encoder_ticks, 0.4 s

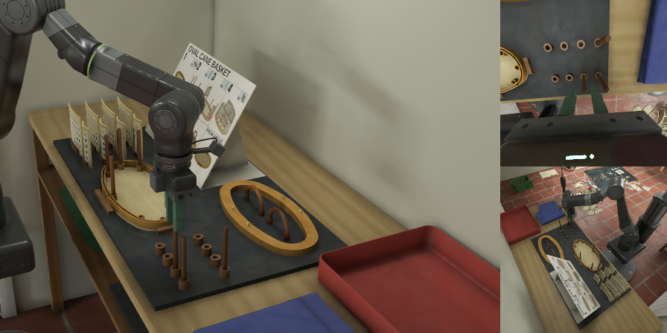R joints 47 38 69 0 73 -46, 389 -452 144, 0 0 -100, -3 -100 0, 28. Torso joints 372. Base. Camera -58 -1510 824, 45 78 -44, 87 -49 4
2585,2479,2837,2047,2874,1528,28,372,0,0,2048

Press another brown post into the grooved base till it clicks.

2584,2532,2893,2047,2764,1529,28,372,0,0,2048
